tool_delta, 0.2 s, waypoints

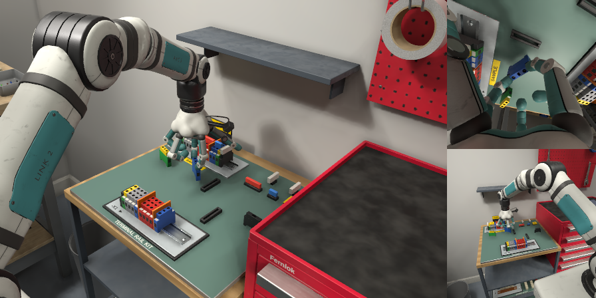R -65 573 920, 0 100 0, -96 0 -26, 104, tips 0 -126 122, 25 -9 148, 16 22 108, -16 22 108, -24 -9 148. Base. Camera 650, 1 50 86, 100 -3 0

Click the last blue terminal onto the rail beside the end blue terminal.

R532515472500500519501t500500500i490500496m500500500r500500500l510500496 B500500500
